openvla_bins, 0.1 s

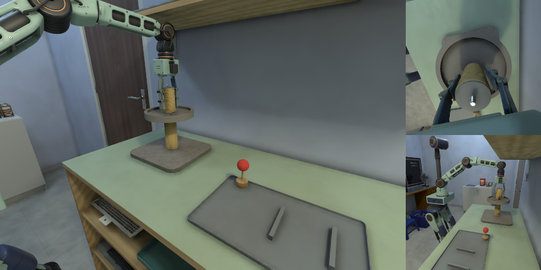R -151 -140 820, 0 94 34, 53 -29 80, 69. Base. Camera 1232, -1 -94 -35

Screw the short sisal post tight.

128 128 128 129 98 118 87 128 128 128
